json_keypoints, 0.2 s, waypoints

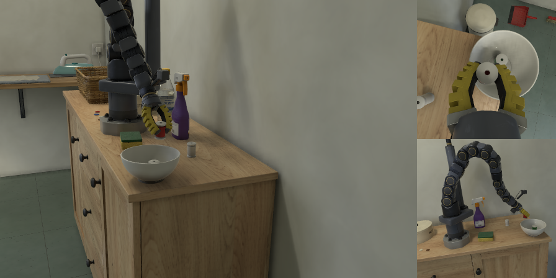R 316 307 126, 40 55 -73, 81 -59 0, 16. Camera 1244 775 412, -90 -32 -29, -35 94 3
{"arm": {"points": [267.5, 241.1, 213.5, 301.6, 317.8, 125.8, 330.4, 296.5, 125.8]}}

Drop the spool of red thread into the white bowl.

{"arm": {"points": [283.8, 219.5, 205.2, 324.9, 290.7, 116.8, 345.3, 274.0, 116.8]}}
